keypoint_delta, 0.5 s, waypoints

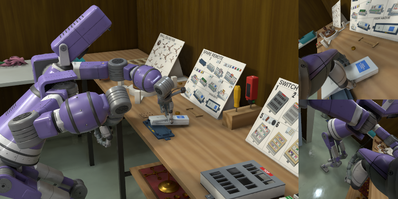R -171 558 1102, 0 100 0, -52 0 86, 0, tips 17 38 104, 20 54 107, 6 45 62, -10 43 56. L 80 656 1576, 14 99 0, 12 -2 -99, 48, tips 15 -11 125, 24 -75 125, 7 -75 126, -10 -42 57. Base. Camera 696, -1 34 94, 100 3 0

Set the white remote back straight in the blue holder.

R499500500502501499502501499t502514492i502487492m500499501r500500500 L500490500498501515502500485t502475496i499511498m500513496r500500500 B500500500
